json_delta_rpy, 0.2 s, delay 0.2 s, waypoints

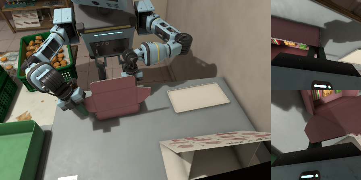R 656 -164 142, 24 40 -88, -4 91 41, 0. L 501 87 48, 34 1 -94, -3 100 0, 9. Base. Camera 1128 -11 808, -64 11 -76, 20 98 -2

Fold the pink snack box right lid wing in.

{"right": {"position": {"x": -2.0, "y": 20.8, "z": 0.0}, "rotation": {"roll": 0.0, "pitch": 0.0, "yaw": 2.5}}, "left": {"position": {"x": -13.3, "y": 14.9, "z": 0.0}, "rotation": {"roll": 0.0, "pitch": 0.0, "yaw": 2.5}, "grip": 0.00}, "base": {"forward": 0.0, "left": 0.4, "turn_left": 0.0}}
